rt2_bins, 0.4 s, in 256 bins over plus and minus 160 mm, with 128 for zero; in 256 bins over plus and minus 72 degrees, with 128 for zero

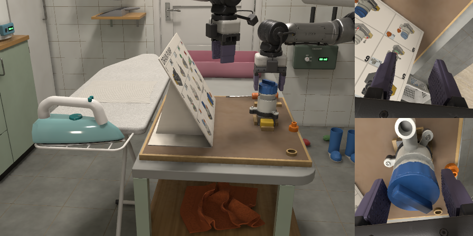R 354 -132 148, 0 0 -100, -70 -72 0, 69. L 359 81 278, 0 0 -100, -94 35 0, 46. Base. Camera -378 854 523, 72 -59 -38, -64 -77 -1

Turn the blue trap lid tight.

0 128 128 128 128 128 163 69 128 128 128 128 128 128 131 128 128 128
